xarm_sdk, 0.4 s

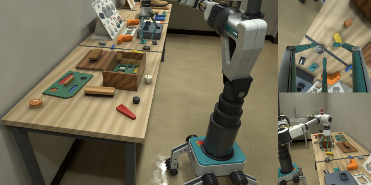R 385 -553 111, -1 0 -100, 99 -14 -1, 68, tips 0 -41 199, 35 20 199, -35 20 200. Base. Camera 592 889 633, -10 -83 -55, -99 11 2
arm.set_servo_cartesian([385.3, -552.8, 111.3, -179.2, 0.1, 81.7])
arm.set_gripper_position(330)
arm.move_thumb(0.0, -40.9, 199.4)
arm.move_index(34.9, 20.0, 199.5)
arm.move_middle(-34.6, 19.9, 199.5)
base.move(0.0, 0.0, 0.0)

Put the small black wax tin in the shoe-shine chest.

arm.set_servo_cartesian([372.3, -593.5, 60.7, -180.3, -0.2, 81.7])
arm.set_gripper_position(334)
arm.move_thumb(0.0, -40.8, 199.4)
arm.move_index(35.4, 20.2, 199.5)
arm.move_middle(-35.1, 20.2, 199.6)
base.move(0.1, 0.0, 0.0)
